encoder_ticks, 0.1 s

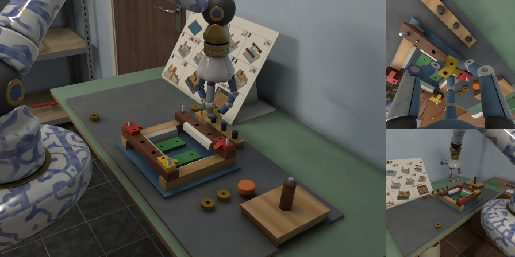R joints -41 51 -67 99 53 66 37, 544 -25 135, 3 2 -100, 19 -98 -1, 30, tips 0 -23 147, 20 13 147, -20 12 147. Torso joints 581. Base. Camera 1 -744 609, 48 71 -51, 84 -54 3
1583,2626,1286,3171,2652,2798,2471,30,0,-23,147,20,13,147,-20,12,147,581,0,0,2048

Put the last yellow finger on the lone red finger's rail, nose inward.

1529,2647,1244,3190,2686,2816,2712,15,0,-11,142,16,4,144,-16,4,144,580,0,0,2048
